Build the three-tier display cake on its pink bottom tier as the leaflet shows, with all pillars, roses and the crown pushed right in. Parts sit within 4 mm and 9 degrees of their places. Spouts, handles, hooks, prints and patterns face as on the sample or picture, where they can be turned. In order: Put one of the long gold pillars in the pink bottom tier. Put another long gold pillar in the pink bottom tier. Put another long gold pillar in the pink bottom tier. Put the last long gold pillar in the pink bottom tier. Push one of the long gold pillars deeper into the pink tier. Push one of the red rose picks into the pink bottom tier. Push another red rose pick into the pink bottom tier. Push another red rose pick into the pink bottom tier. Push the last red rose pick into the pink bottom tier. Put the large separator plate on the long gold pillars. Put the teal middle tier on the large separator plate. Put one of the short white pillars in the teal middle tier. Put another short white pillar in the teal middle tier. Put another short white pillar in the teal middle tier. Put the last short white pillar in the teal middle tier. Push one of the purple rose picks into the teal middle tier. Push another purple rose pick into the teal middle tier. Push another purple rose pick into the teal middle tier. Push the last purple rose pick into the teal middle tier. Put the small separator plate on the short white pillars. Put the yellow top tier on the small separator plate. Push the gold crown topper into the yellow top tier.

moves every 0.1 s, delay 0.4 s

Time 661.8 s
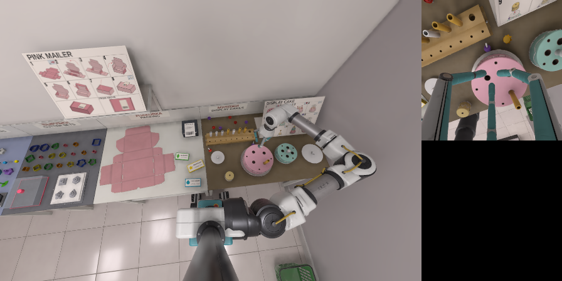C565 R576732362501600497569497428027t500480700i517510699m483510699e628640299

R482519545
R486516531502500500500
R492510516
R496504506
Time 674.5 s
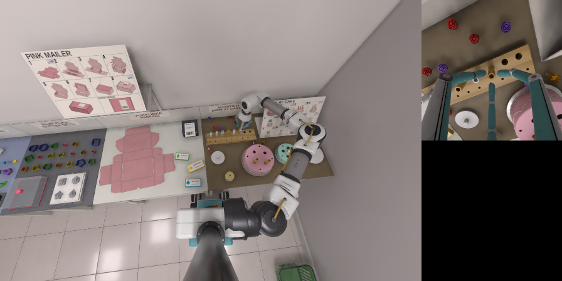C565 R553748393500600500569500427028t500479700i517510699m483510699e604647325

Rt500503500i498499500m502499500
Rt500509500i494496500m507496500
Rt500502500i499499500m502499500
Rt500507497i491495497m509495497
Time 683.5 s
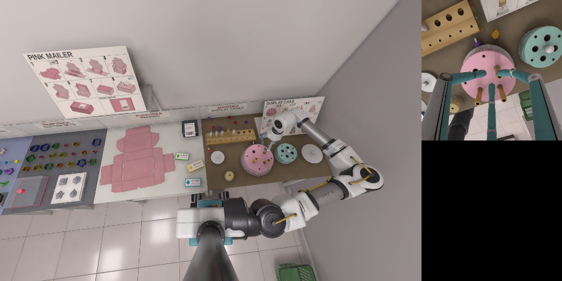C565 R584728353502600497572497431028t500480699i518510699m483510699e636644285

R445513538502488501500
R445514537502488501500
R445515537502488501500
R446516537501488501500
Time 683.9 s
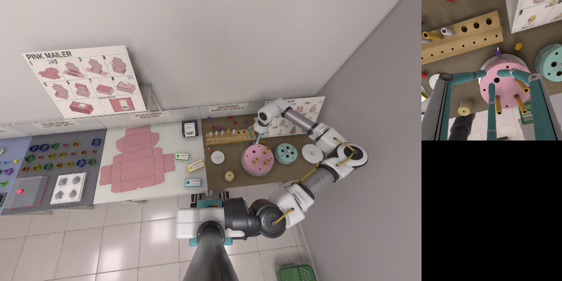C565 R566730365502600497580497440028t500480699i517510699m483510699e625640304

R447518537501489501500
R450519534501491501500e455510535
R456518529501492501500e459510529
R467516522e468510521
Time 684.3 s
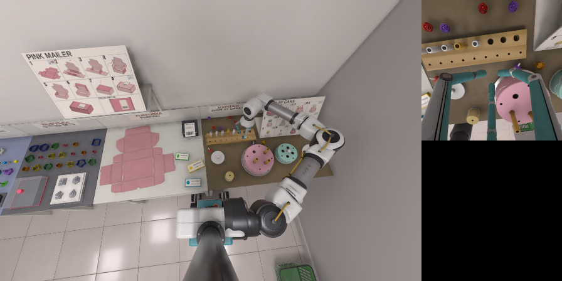C565 R549735378501600498588498452028t500480699i517510699m483510699e611641320

R478513513501496500500
R489508507
hold
hold
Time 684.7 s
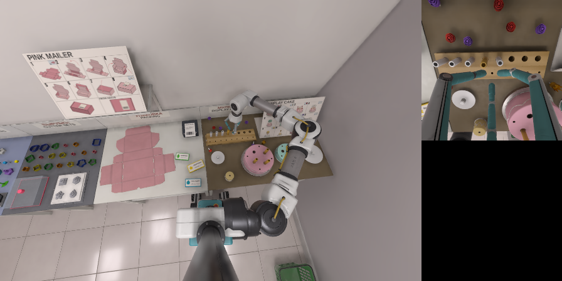C565 R535742388501600498592499460028t500480699i517510699m483510699e597646331

hold
hold
R499502499501500501500
R499507500
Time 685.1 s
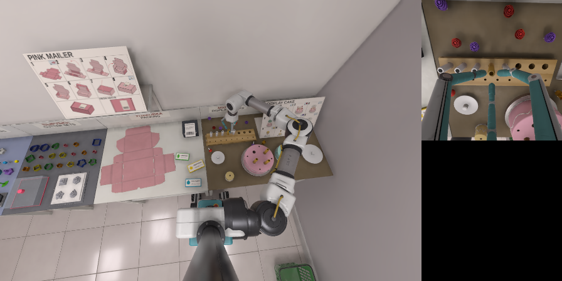C565 R532745391501600499592499462028t500480699i517510699m483510699e594647332

R499514500
R499519500
R499519499
R499515499501500500500
R499509498
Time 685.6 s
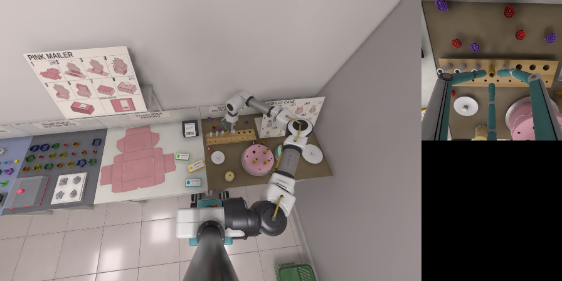C565 R532747391500600500592500462028t500480699i517510699m483510699e594648332

hold
hold
R499499499t500503500i498499500m502499500
Rt500508500i493496500m507496500
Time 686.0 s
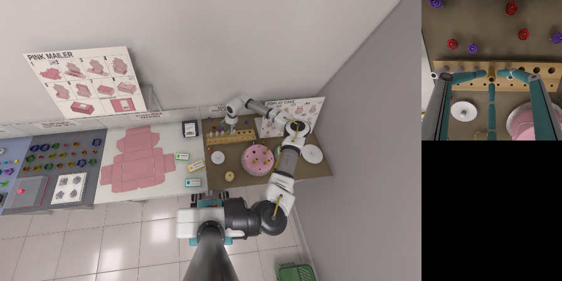C565 R532753391500600500592500462028t500480699i517510699m483510699e594651333

Rt500502499i497498499m502498499
Rt500507498i491494497m509494497
Rt500504500i497498500m503498500
Rt500498501i501501501m499501501
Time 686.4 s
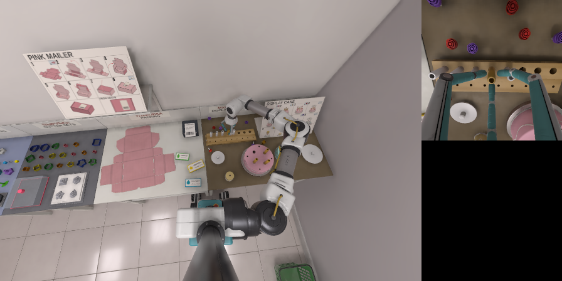C565 R532753391500600501592501462022t500483699i515509699m485509699e594652333

Rt500503499i494496498m506497498
Rt500510495i485491493m514492493
R499498499t500515494i481489491m519489491
R499492499i482490492m518490493
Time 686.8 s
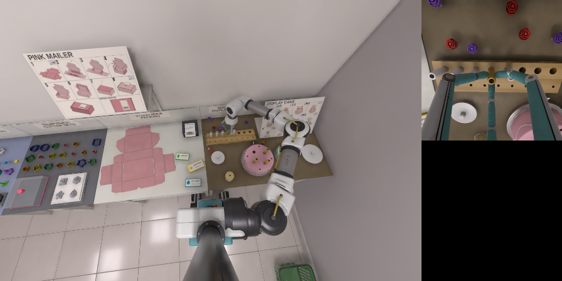C565 R532753391500600501592501462016t500486700i512507700m488507699e594651333

R499484499
R500474498t500512496
R502467495
R511465487
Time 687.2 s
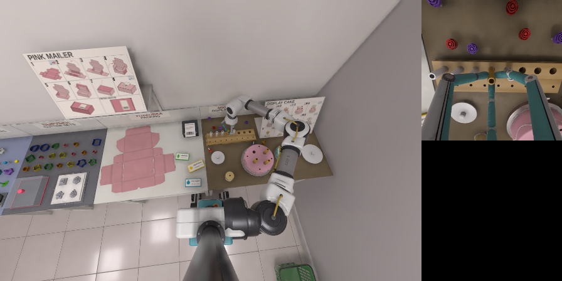C565 R532753391500600501592501462012t500487698i510506698m489506698e594651332

R520467478
R531472467
R538475460
R542479456
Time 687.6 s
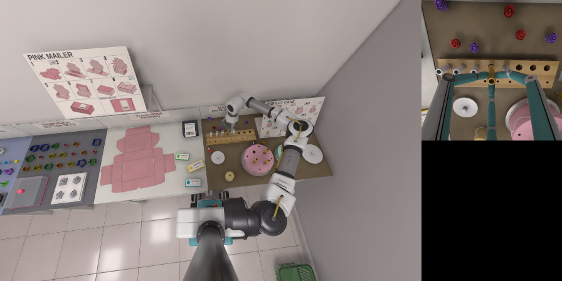C565 R533744390500600501592501462012t500487698i510507698m489506698e597647331

R544481454e547491456
R544484453
R544485452
R544488452
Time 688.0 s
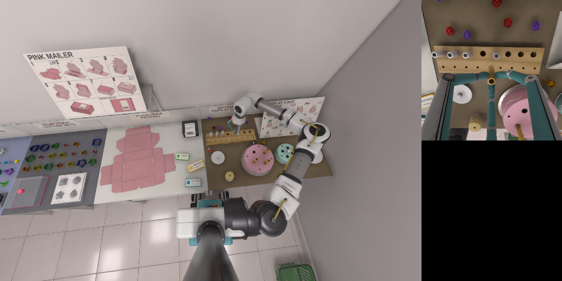C565 R544736379500600501592501462012t500487698i510507698m489506698e610643321

R544489453499501500500
R541492456
R537495460
R527500470
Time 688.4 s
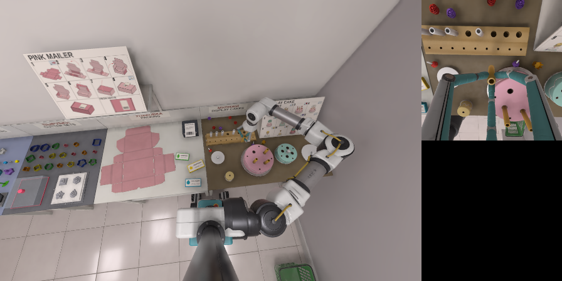C565 R559731364499600501592501462012t500487698i510507698m489506698e625641305

R517504480499500499500i483489493m518491492
R508505490
hold
hold
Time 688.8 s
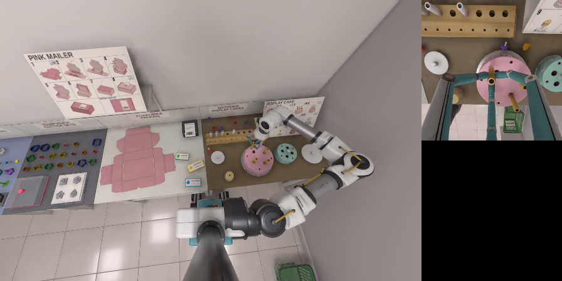C565 R571730351499600501592501461012t500487698i510507698m489506698e634644289

hold
hold
Rt500515495i478487490m521488490
R499501499500500499500t500523490i468482483m531482483
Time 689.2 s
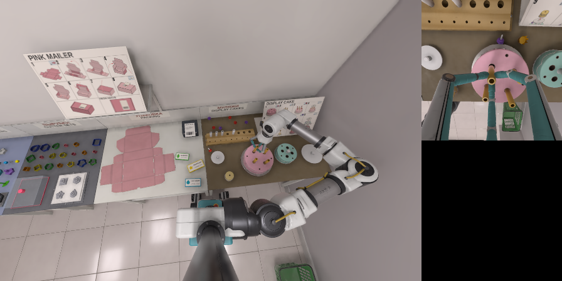C565 R574731349500600500592500461012t500487698i511506698m490506698e635644286

R499503499500500498500t500525490i467481482m533481482
R499505499
R498506500i467480482
R498506500
R499506499
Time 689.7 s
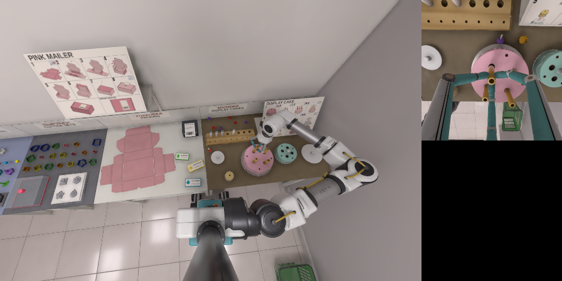C565 R574732349501600500592500461011t500488697i510506698m490506698e635644287

R499506499
R499507499
R499508499
R499509498
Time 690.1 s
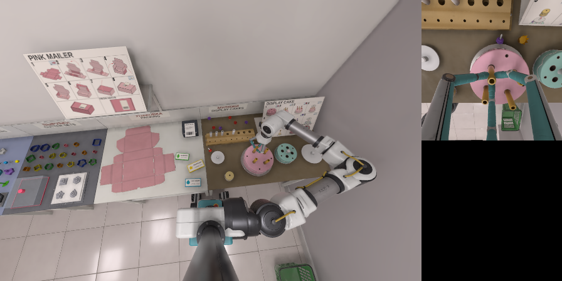C565 R574734349501600500592499461011t500488697i510506698m490506698e635645288

R500509498
R500511498
R500512498
R500513498
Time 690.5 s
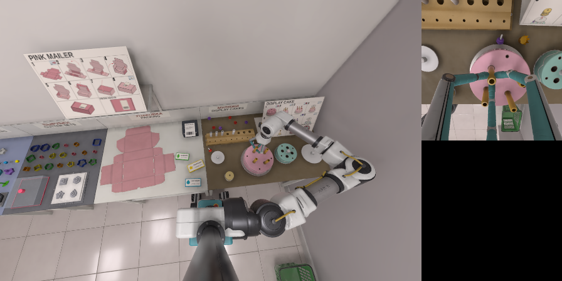C565 R574736349501600500592499461011t500488697i510506698m490506697e635645288

R500514498
R500514498
R500514498
R500514498
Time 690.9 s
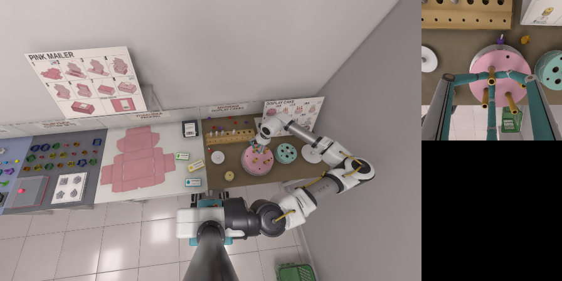C565 R574737350501600501592499461011t500488697i510506698m490506697e635646289

R501513498
hold
R500499499t500525489m532481483
hold
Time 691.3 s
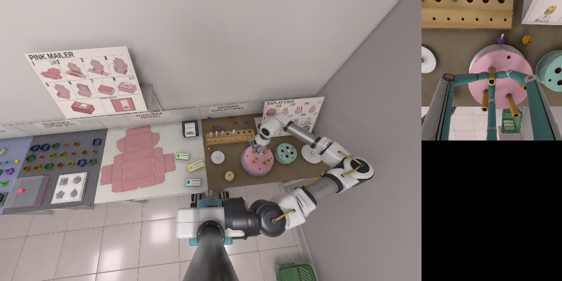C565 R574740350501600501592499461011t500488697i510506698m490506697e635647289

hold
hold
hold
hold
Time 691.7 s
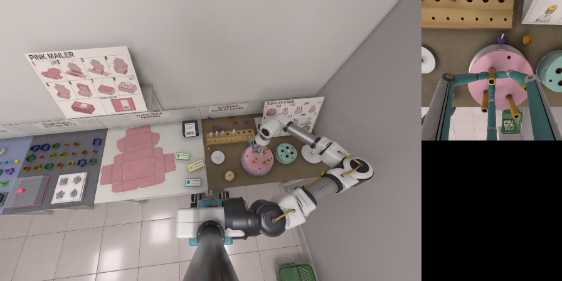C565 R574740349501600500592499461011t500488697i510506698m490506697e635647289

R499499499
hold
hold
hold
R499499499
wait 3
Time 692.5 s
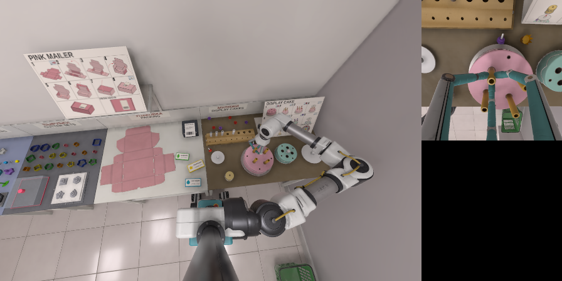C565 R574739349501600500592499461013t500487697i511506698m489506698e635647289

Rt500521492i472484486m528484486
Rt500509497i488493495m512493495
Rt500499500i500500501m500500501
Rt500499500i501500500m499500500
Rt500499500i501501500m499501500
Rt500499499i501500499
Rt500499500
Rt500497500i503501500m497501500
R500499498i502501500
R500494498i503502500m497502500
R500488498t500498501i503502501m497502501
R499479499t500497502i504503501m497502501
R500473497t500497502i503502501m497502501
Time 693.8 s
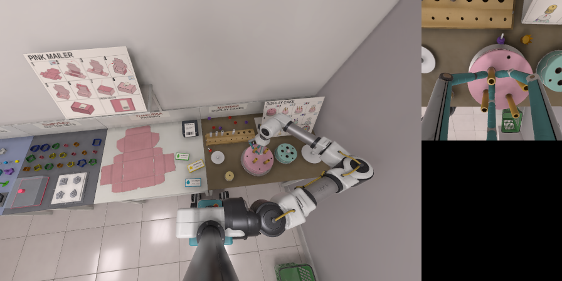C565 R574740349501600500592499461021t500482697i514508698m486508698e635647288

R505473491t500498501
R513478482t500499500
R523484471t500499500m499501500
R531490460499500501500
